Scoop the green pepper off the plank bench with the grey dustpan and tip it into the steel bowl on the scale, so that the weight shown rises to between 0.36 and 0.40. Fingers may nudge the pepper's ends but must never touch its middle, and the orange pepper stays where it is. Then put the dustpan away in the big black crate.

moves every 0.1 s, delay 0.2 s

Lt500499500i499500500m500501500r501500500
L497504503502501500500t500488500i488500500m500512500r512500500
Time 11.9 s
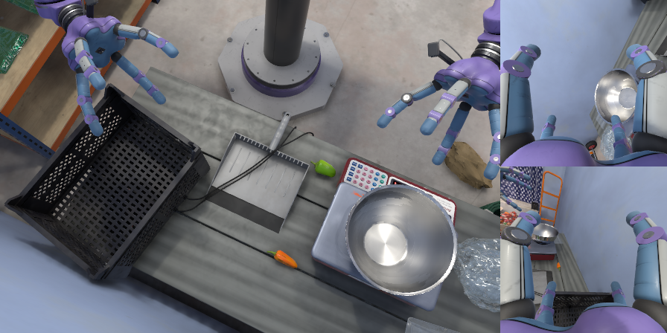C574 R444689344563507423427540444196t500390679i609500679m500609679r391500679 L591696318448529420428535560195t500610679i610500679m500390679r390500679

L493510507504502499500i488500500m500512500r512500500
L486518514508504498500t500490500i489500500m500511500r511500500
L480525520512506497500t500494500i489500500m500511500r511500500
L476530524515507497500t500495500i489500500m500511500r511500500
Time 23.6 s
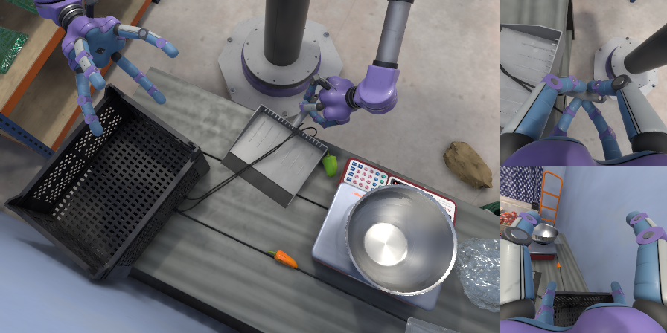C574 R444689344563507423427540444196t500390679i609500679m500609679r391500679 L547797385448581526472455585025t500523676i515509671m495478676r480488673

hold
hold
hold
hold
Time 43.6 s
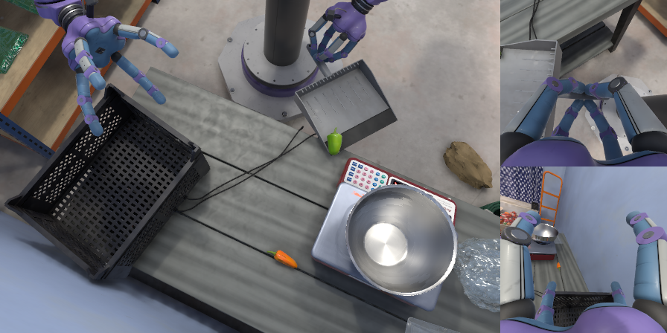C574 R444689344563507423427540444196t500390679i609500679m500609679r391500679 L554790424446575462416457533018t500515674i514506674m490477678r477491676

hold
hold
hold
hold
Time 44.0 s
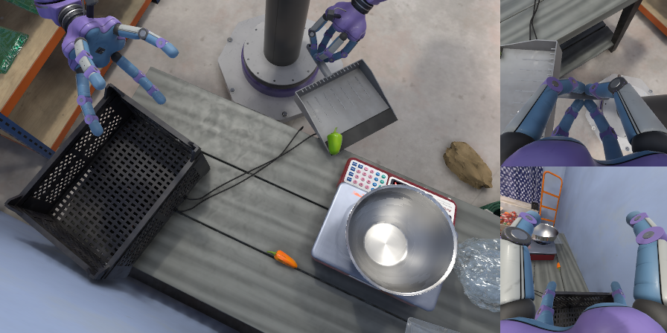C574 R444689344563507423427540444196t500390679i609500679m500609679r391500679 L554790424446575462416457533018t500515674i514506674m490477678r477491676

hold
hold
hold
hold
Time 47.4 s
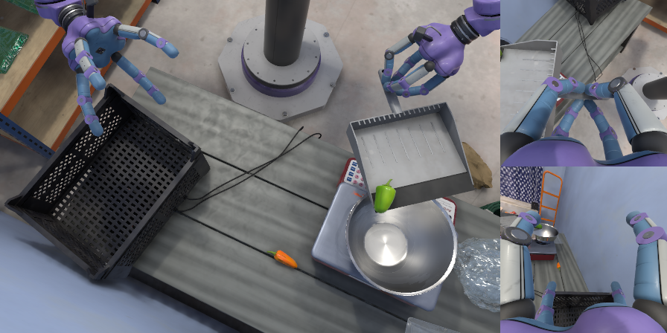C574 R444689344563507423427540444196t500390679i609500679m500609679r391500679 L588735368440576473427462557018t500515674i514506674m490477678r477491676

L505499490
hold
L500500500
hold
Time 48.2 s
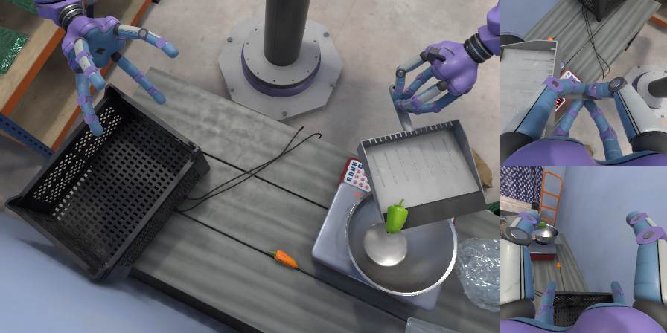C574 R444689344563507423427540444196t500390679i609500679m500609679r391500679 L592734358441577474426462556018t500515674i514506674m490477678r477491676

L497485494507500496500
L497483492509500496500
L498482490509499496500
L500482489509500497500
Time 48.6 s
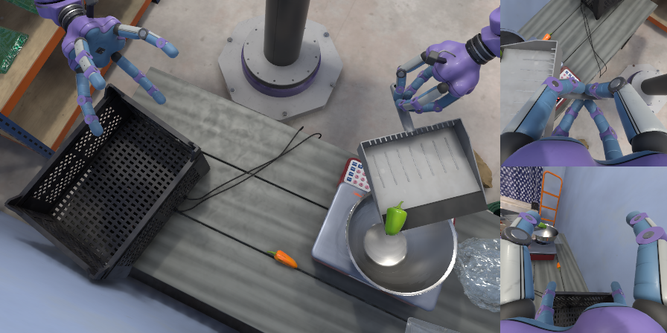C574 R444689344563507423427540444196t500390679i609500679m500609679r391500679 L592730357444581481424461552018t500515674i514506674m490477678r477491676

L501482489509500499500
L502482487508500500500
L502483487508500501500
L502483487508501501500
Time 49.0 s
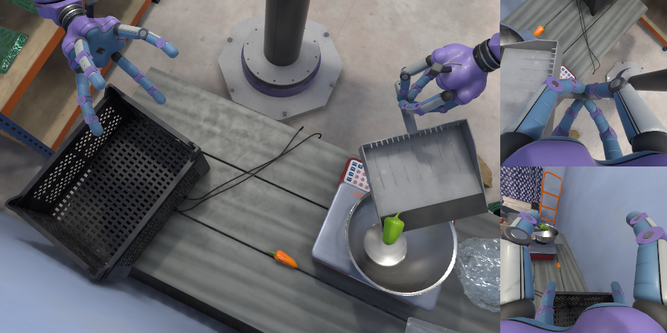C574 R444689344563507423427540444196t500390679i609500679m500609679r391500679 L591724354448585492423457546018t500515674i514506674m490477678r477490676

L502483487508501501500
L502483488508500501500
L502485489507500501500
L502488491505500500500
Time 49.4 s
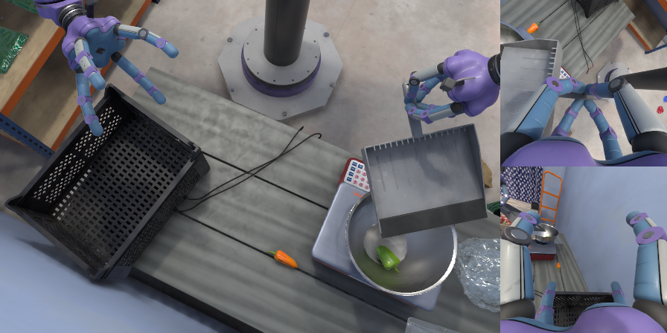C574 R444689344563507423427540444196t500390679i609500679m500609679r391500679 L592716348446584505424449539018t500515674i514506674m490478678r477490676

L501492494504500500500
L500496497
hold
hold
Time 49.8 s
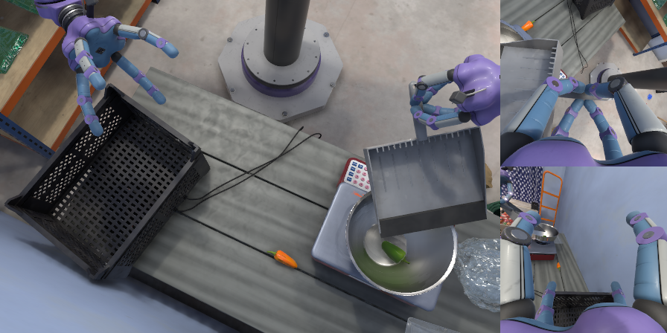C574 R444689344563507423427540444196t500390679i609500679m500609679r391500679 L593710345445582513424444534018t500515674i515506674m490478678r477490676

Rt500506500i494500500m500494500r506500500 L500498505496500499500
Rt500512500i488500500m500488500r512500500 L499498511494499500500
Rt500511500i489500500m500489500r511500500 L496500521491498500500
Rt500508499i489500499m500489499r511500499 L493503528489499501500
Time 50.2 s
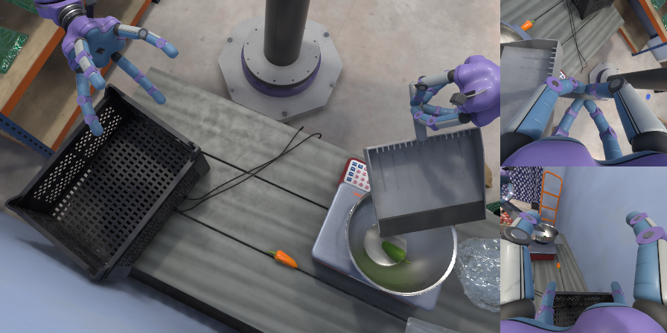C574 R444689344563507423427540444196t500392679i608500679m500608679r392500679 L593710345445583513424444534018t500515674i515506674m490478678r477490676

Rt500505500i489500500m500489500r511500500 L488506537490501501500
R501501501t500505500i489500500m500489500r511500500 L485510543492502502500
R504503507502500501500t500506500i488500500m500488500r512500500 L482513546493502502500
R509506515504500501500t500508500i489500500m500489500r511500500 L482514548493502502500
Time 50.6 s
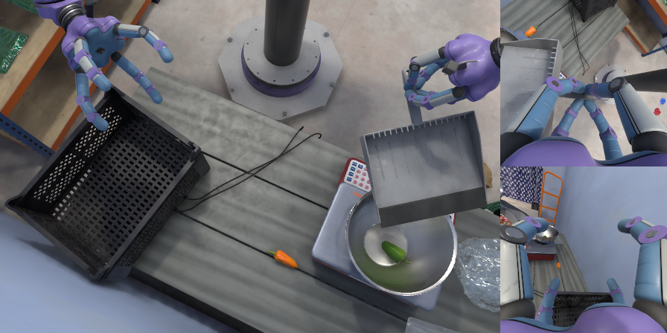C574 R444689344563507423427540444166t500405679i591500679m500591679r409500679 L590712356445583502424449540018t500515674i515506674m490478678r477490676

R515511524506500502500t500508500i488500500m500488500r512500500 L481514548494503502500
R519516531507500502500t500509500i488500500m500488500r512500500 L481514547494503502500
R522517536508500503500t500509500i488500500m500488500r512500500 L480514546494503502500
R522517537509500503500t500509500i488500500m500488500r512500500 L480515543494504502500
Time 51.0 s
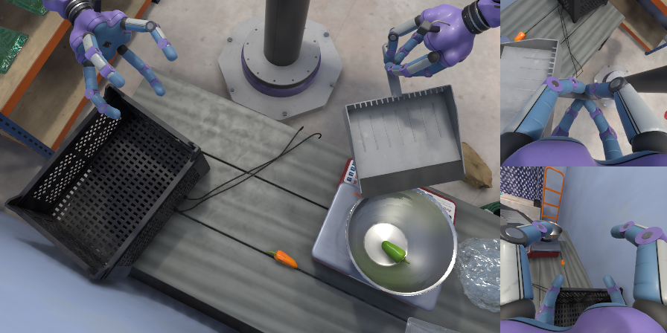C574 R447692350563512423427542446143t500415679i577500679m500577679r423500679 L582718376443582497427451547018t500515674i514506674m490478678r477490676

R520515533508499502500t500509500i488500500m500488500r512500500 L480517532496506502500
R518514528507499502500t500510500i488500500m500488500r512500500 L480517521497507501500
R516513525507499502500t500511500i488500500m500488500r512500500 L479517514497508501500
R516512525507499502500t500512500i488500500m500488500r512500500 L479519510498509501500
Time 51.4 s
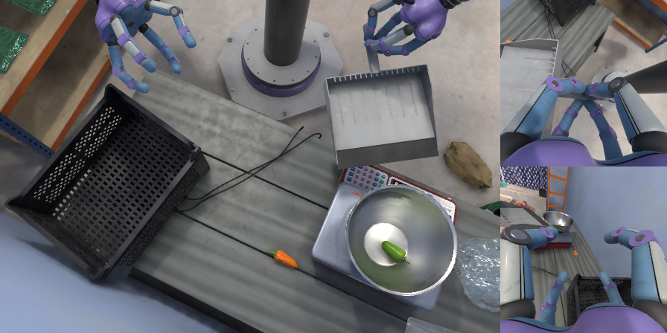C574 R457700365562524425425545452116t500426679i562500679m500562679r438500679 L574725394440580494431452555018t500515674i514506674m490478678r477490676

R515512525506499502500t500512500i488500500m500488500r512500500 L477521505499510501500
R516512526506499502500t500512500i494500500m500494500r506500500 L475522503499510501500
R518514529508499502500t500512500i494500500m500494500r506500500 L472525503498512501500
R520515532509499502500t500512500 L469528504498514501500
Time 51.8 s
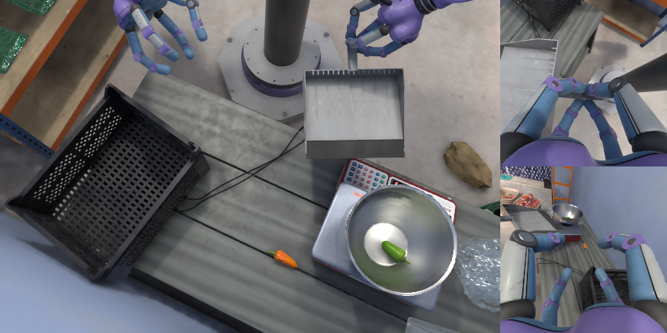C574 R463705374561532428424547456091t500439679i549500679m500549679r451500679 L566732399438579499438452563018t500515674i514506674m490478678r477490676

R521517535509499502500t500505498i490500497m500490497r510500497 L466530504498515501500
R523517537509499503500t500503500i499500500m500499500r501500500 L464532504498515501500
R523517537509499503500t500506498i492500497m500492497r507500497 L463532504498515501500
R523518537510499503500t500514496i484500494m500484494r516500494 L463532505498515501500
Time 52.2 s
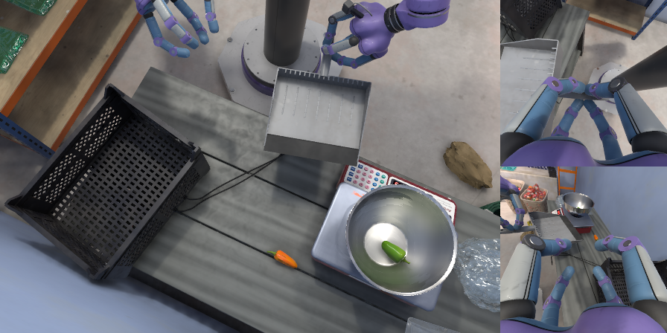C574 R473712389560543433422550462065t500456679i540500678m500540678r460500678 L552745401437577512455452575018t500515674i514506674m490478678r477490676

R523518537510499502500t500500501i501500500m500501500r499500500 L464532505498515501500
R523518537510499502500t500496502i509500503m500509503r491500503 L464532505498515501500
R523518537510499503500i512500504m500512504 L465532504498514501500
R524518537510499503500 L468532504498512501500
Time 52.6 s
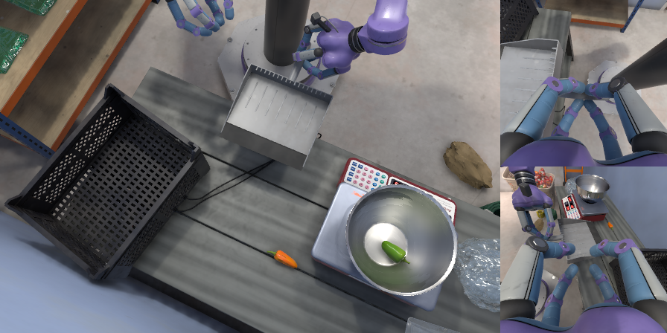C574 R483720405558555440420551469046t500464676i530500675m500530675r470500675 L536760404440576525474452584018t500515674i514506674m490478678r477490676

R524518537510499502500 L474532504498509501500
R523518536509499502500 L480533504498505501500
R521519530508499502500 L484533503
R520521523507499502500 L488533503
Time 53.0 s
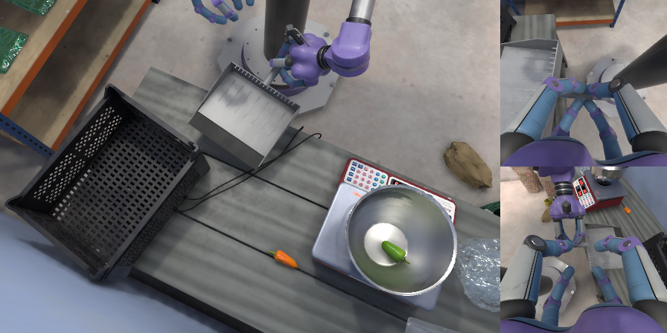C574 R493728421556565448418552476063t500459678i541500679m500541679r459500678 L522774407444575536491452587018t500515674i514506674m490478678r477490676

R517523513504499500500 L490529502
R515524505501499498500 L493524501
R512525500500499497500 L495518500
R511524498499499497500 L497514500
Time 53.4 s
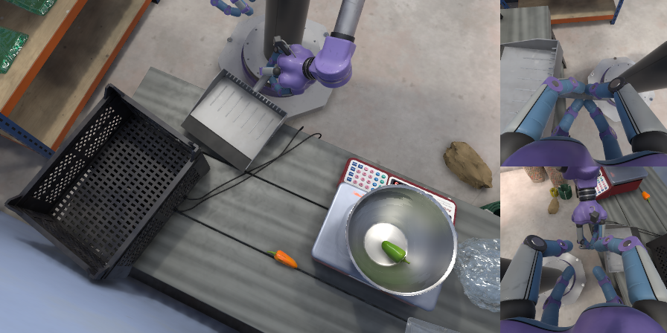C574 R502738432555571455417552480063t500459678i541500679m500541679r459500678 L516789408445575537493452587018t500515674i514506674m490478678r477490676

R508519498500498498500 L499510499498500500500
R506513499501498498500 L500506499
R503506499501498499500 L500503499
R501502500501499500500
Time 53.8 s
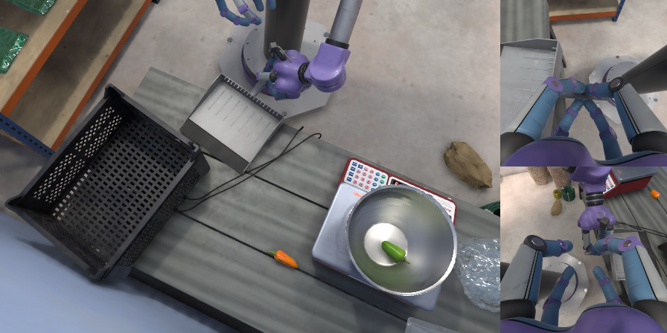C574 R506747431558568455419555479063t500459678i541500679m500541679r459500678 L514795409445575536493452588018t500515674i514506674m490478678r477490676

hold
hold
L500500500501500501500i478496483m505533477r530505481
Lt500492495i487496489m505524484r521505487
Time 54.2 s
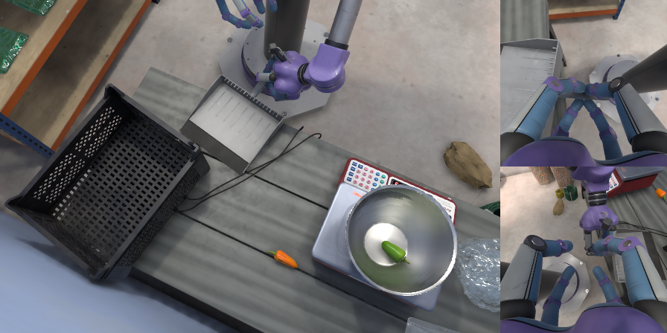C574 R508749431559568457420556478063t500459678i541500679m500541679r459500678 L514796408445576536493453588018t500515674i515507674m490478678r477490676

Lt500510502i508496500m504501496r500504498
Lt500522505i524496505m504483501r484505503
Lt500522505i527496506m505479502r480505504
Lt500522504i522495504m510480503r481509504
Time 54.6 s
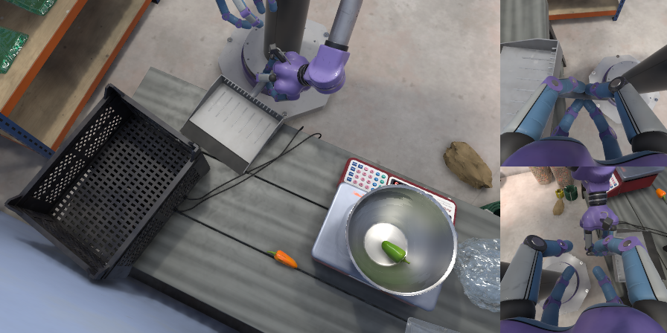C574 R508749431559568457420556478063t500459678i541500679m500541679r459500678 L514796408445575536493452588018t500516674i515507674m490478677r478490675

Lt500509501i509497501m507491501r491506501
Lt500502500i502498500m504499500r498504500
Lr501500500
L502497499i499500500
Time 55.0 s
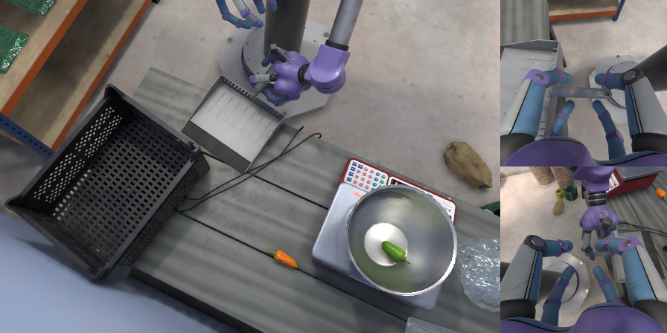C574 R508749431559568457420556478063t500459678i541500679m500541679r459500678 L514796408445575536493452588067t500544679i543500679m500457679r457500679

L505493497
L509488495
R500501500 L512484493
R500505498 L517479492
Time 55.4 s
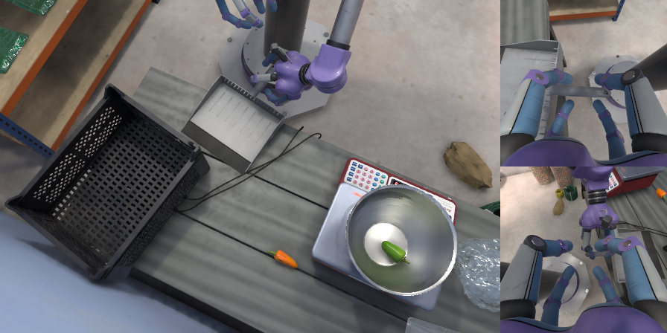C574 R508749431559568457420556478063t500459678i541500679m500541679r459500678 L515795408445575536493452588064t500542679i542500679m500458678r458500679

R499511495 L522475491
R498519492501500500500 L527470491
R498526490 L531466490
R498529487501500501500 L533463490
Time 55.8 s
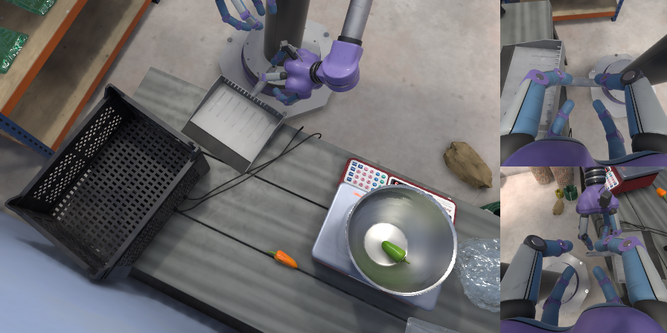C574 R507751430560568457420556478063t500459678i541500679m500541679r459500678 L522786404445575536492453588064t500542679i542500679m500458678r458500679

R497531486 L533462490
R497532486501500502500 L534462490501500501500
R497532486 L534463490
R497532486501500501500 L533464490
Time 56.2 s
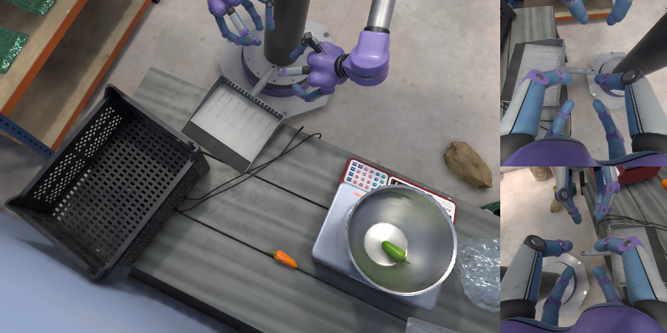C574 R506763425560569458420556478063t500459678i541500679m500541679r459500678 L536770400445576535492453588064t500542679i542500679m500458678r458500679

R497532487502500501500 L531466491
R497531487 L525472493
R498528488501500502500 L518480495
R498522491 L509489497
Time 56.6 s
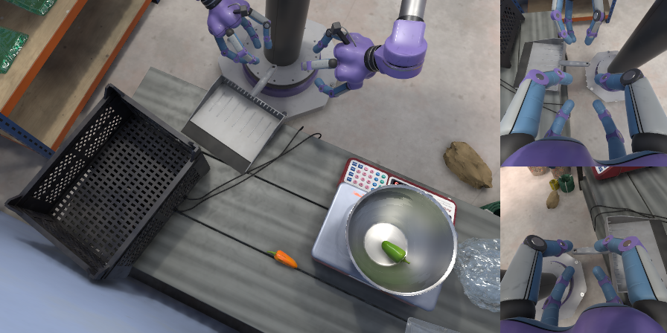C574 R505778419559570460420556479063t500459678i541500679m500541679r459500678 L550755395445575535492453588064t500542679i542500679m500458678r458500679

R499515494 L504497499
R499508497
R499503498
hold
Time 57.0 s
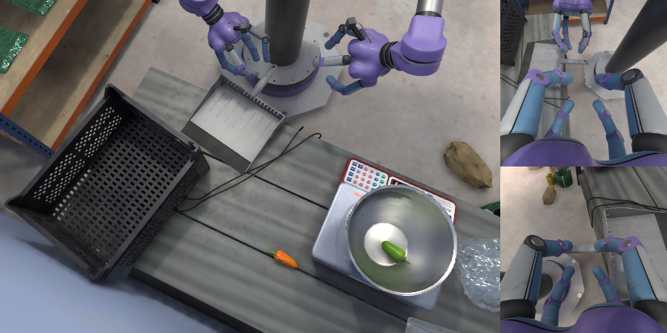C574 R504788415559571461419555479063t500459678i541500679m500541679r459500678 L555749394444575536492453588064t500542679i542500679m500458678r458500679

hold
R503502499501500501500
R506506498501499502500
R508509495501499503500
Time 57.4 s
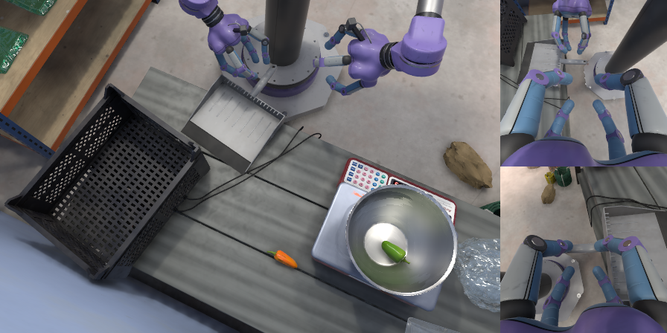C574 R504788414558571461419555479063t500459678i541500679m500541679r459500678 L555749394444575536493452588064t500542679i542500679m500458678r458500679

R510512495502499504500
R511512494502499503500
R510511494501499502500
R508510496
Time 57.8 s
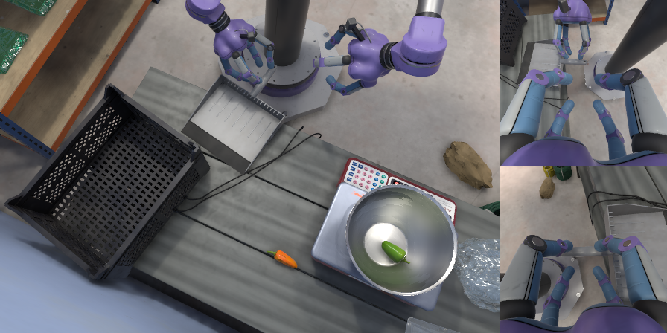C574 R508793412556574463417552479063t500459678i541500679m500541679r459500678 L555749394444575536493452588064t500542679i542500679m500458678r458500679

R506508496
R504506497
R503504498499500500500
R502503499
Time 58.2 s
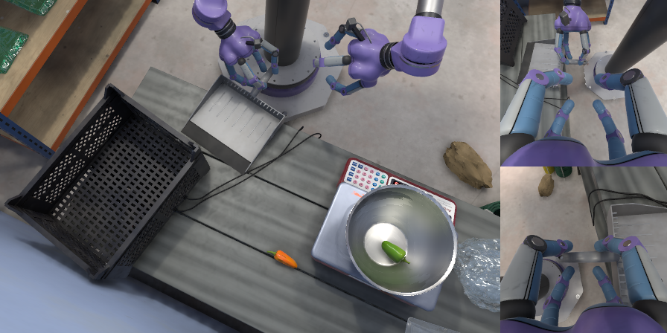C574 R511797410555575464417551479063t500459678i541500679m500541679r459500678 L555749394444575536493452588064t500542679i542500679m500458678r458500679

hold
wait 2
R500500501t500504500i496500500m500496500r504500500
hold
Rt500504500i496500500m500496500r504500500
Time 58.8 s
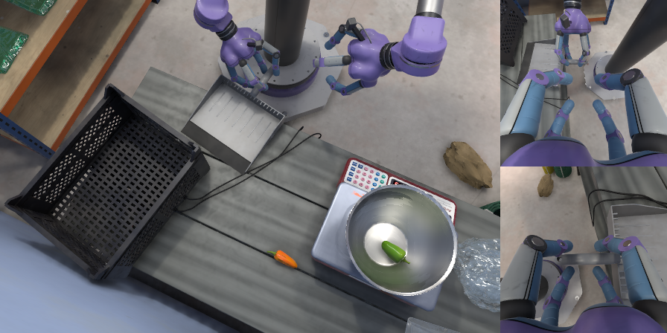C574 R512798410555575463417551478063t500459678i541500679m500541679r459500678 L555749394444575536493452588064t500542679i542500679m500458678r458500679

Rt500504500i496500500m500496500r504500500
Rt500504500i496500500m500496500r504500500
Rt500504500i496500500m500495500r504500500
Rt500504500i495500500m500495500r504500500
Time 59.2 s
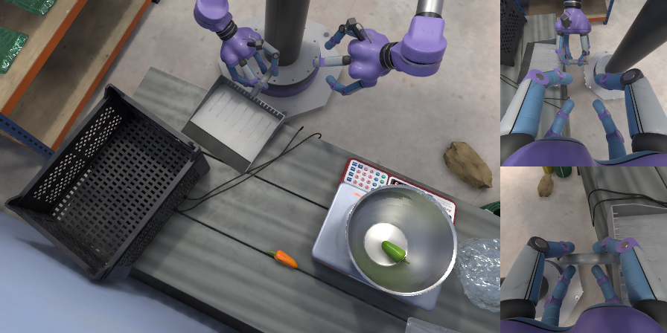C574 R512798410555575463417551479054t500464678i537500679m500537679r463500679 L555749394444575536493452588064t500542679i542500679m500458678r458500679

Rt500504500i495500500m500495500r499500500
Rt500503498i494500497m500494497r506500497
Rt500512494i481500490m500480490r521499490
Rt500521488i470501482m501469481r533499482
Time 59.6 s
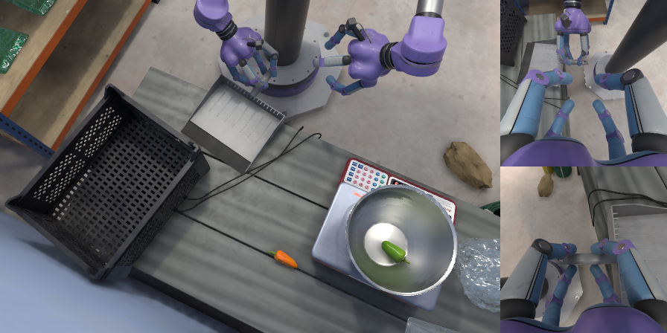C574 R512798410555575463417551479045t500468679i533500679m500533679r465500679 L555749394444575536493452588064t500542679i542500679m500458678r458500679

Rt500515492i478501488m501478487r523499488
Rt500509496i483503491m503481489r519497490
R500500500500501500500t500508496i484505491m504481489r519496489
Ri483505490m504480488r520496488
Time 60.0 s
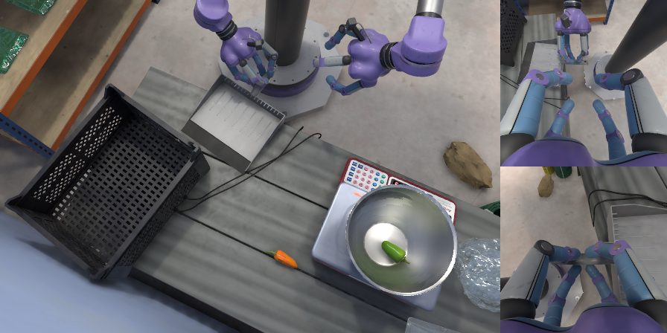C574 R512798410556575463417551478026t500478673i521495673m496524675r476504675 L555749394444575536493452588064t500542679i542500679m500458678r458500679

Rt500509495i482505489m504479487
Rt500510495i481505489m504478487r522495487
Rt500511494i480505488m504477486r522495486
Ri479505487m505476485r523495486
Rt500512493i478505486m505476484r524495485
Rm505475484r525495484
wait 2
R499495501499499500500
R499490502498499500500
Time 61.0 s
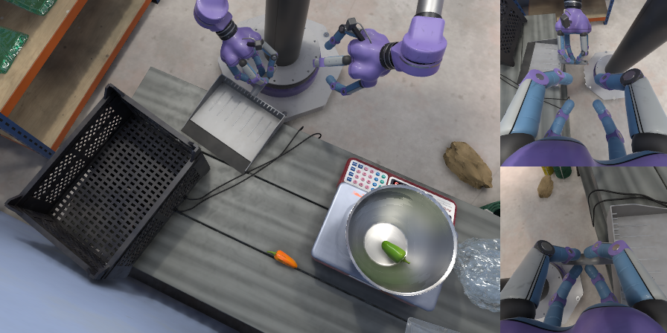C574 R512798410556575463417552479024t500479673i520494673m494522675r477506674 L555749394444575536493452588064t500542679i542500679m500458678r458500679

R498483502496500499500
R498475503495499499500
R496466505494498499500
R496459506494499499500
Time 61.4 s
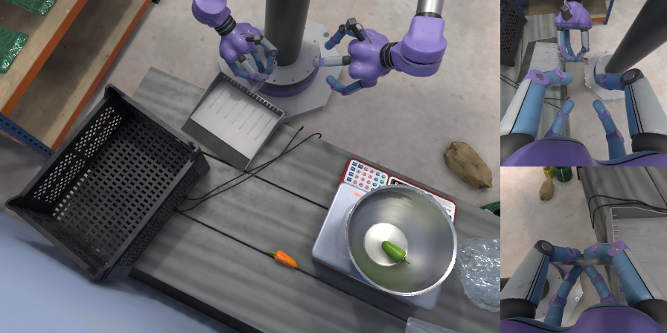C574 R511793411557573461418552477024t500479672i519495673m493523675r478507674 L555749394444575536493452588064t500542679i542500679m500458678r458500679

R495455507494499499500
R494453507494499500500
R493452506495499500500
R493451506497498500500
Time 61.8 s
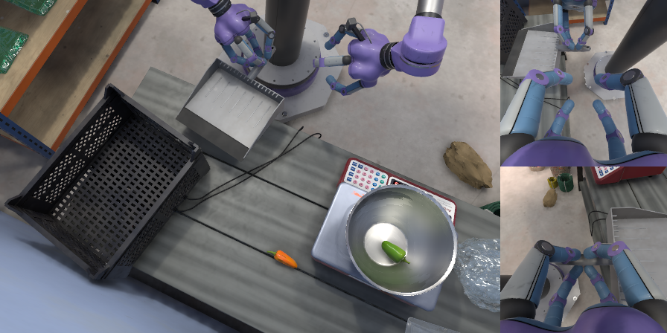C574 R509775414558569458419551472024t500479672i518495673m493523675r478507674 L555749394444575536493452588064t500542679i542500679m500458678r458500679

R491451505497499500500
R489451504496501500500
R488452502497501501500
R486455498499500503500
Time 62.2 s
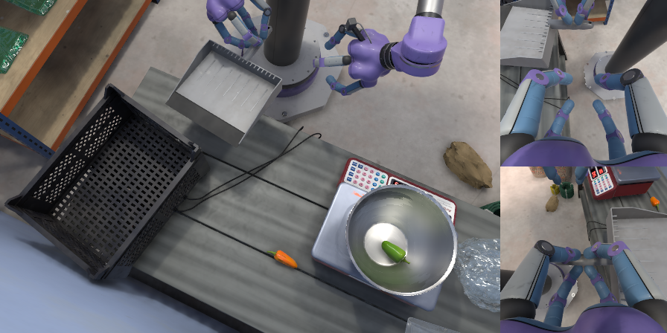C574 R506756416558568456419550469024t500479672i518495673m492523675r478507674 L555749394444575536493452588064t500542679i542500679m500458678r458500679

R481464489500501505500
R476474480500503507500
R470483470501503505500
R466489464501501503500
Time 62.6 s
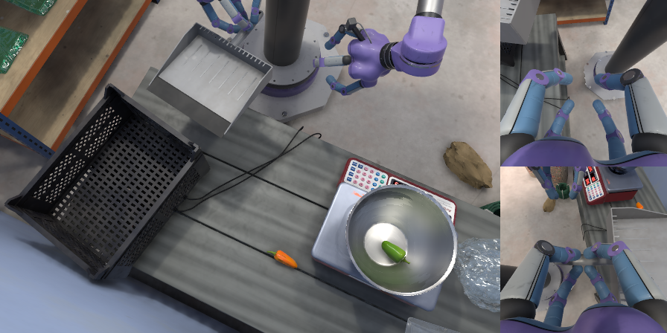C574 R500738415555571455416546471024t500479672i518495673m492523675r478507674 L555749394444575536493452588064t500542679i542500679m500458678r458500679

R463491462501500502500
R464492462
R464492462500501502500
R464492462501501502500
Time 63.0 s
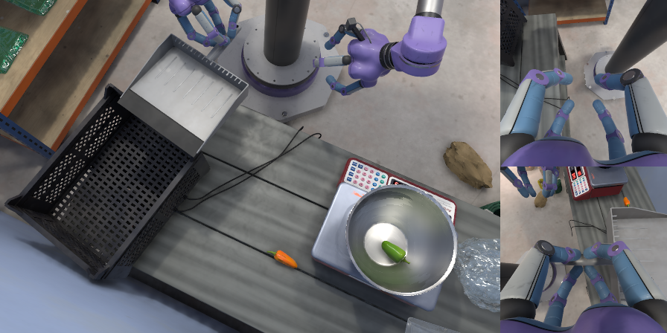C574 R483732399550574456414543474024t500479672i518495673m492523675r478507674 L555749394444575536493452588064t500542679i542500679m500458678r458500679

R464492462
R464493463500500502500
R465495464501501502500
R466498464501501502500
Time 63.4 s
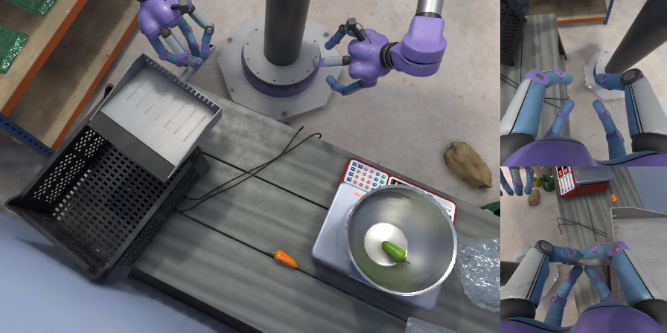C574 R467729383549576458413543475024t500480672i518495673m492523675r478507674 L555749394444575536493452588064t500542679i542500679m500458678r458500679

R466500464
R466501464500500502500
R466502465501501502500
R466502465
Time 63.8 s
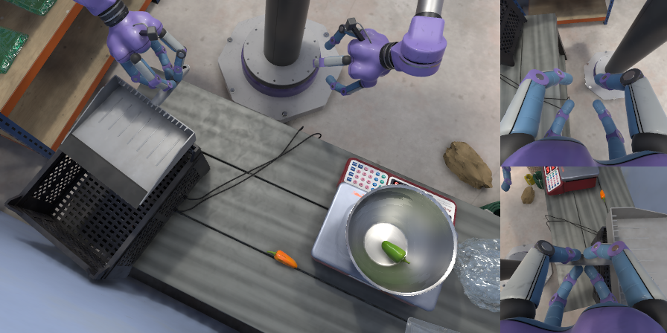C574 R452728368549577460413543477024t500480672i518495673m492523675r478507674 L555749394444575536493452588064t500542679i542500679m500458678r458500679

R465502465500501502500
R466502465500501502500
R467502466500501502500
R469502468500501502500
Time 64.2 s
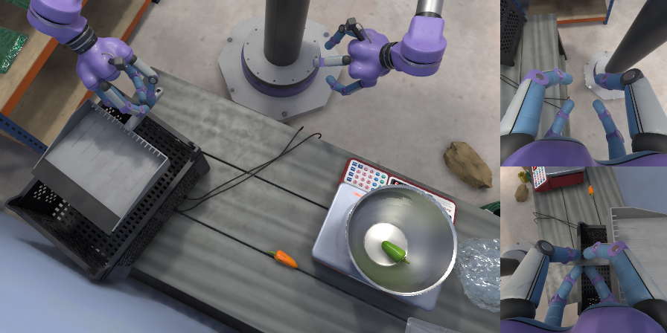C574 R437729353549579462413543478024t500480672i518495673m492523675r478507674 L555749394444575536493452588064t500542679i542500679m500458678r458500679

R476501474500501502500
R484501483
R492501492
R497500497499500502500
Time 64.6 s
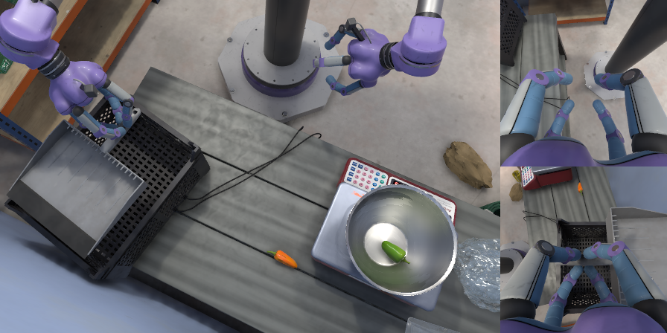C574 R425730341548579463412544480024t500480672i518495673m493523675r478507674 L555749394444575536493452588064t500542679i542500679m500458678r458500679

hold
hold
R500507501500500502500
R500515501501501502500
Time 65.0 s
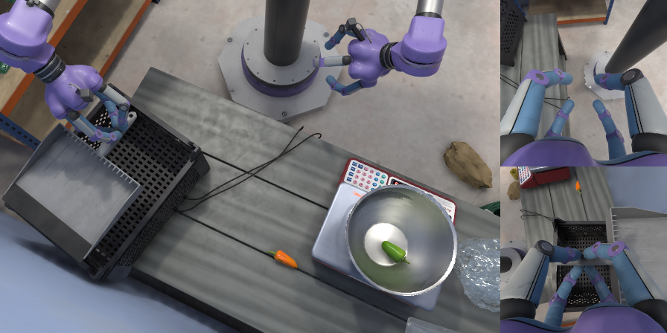C574 R423730340548580463412543480024t500480672i518495673m493523675r478507674 L555749394444575536493452588064t500542679i542500679m500458678r458500679

R500524500502501502500
R500530500503500503500
R502534500504500505500
R503535500505500506500
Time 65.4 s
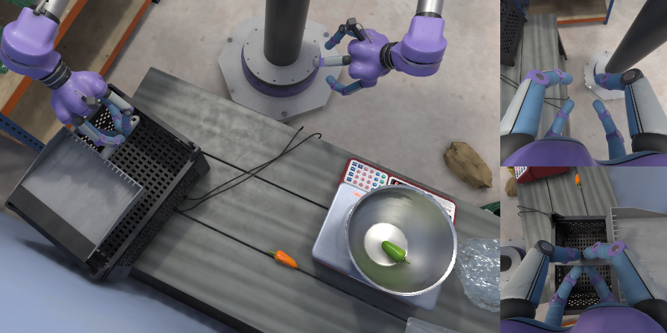C574 R423738340546582466411542482024t500480672i518495673m493523675r478507674 L555749394444575536493452588064t500542679i542500679m500458678r458500679

R504535500505500508500
R505534499504500510500
R506533499503500511500
R506532498502500511500
